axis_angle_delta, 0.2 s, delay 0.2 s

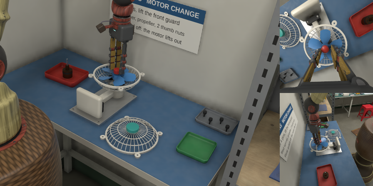R 587 122 934, -1 0 -100, 21 98 0, 37. Base. Camera -216 -705 1565, 63 56 -54, 70 -71 9

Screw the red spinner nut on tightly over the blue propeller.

position: -3.1 -0.4 0.2; rotation: 0.34 -0.94 -0.01 0.3; gripper: 3.6
base: 0.0 0.0 0.0
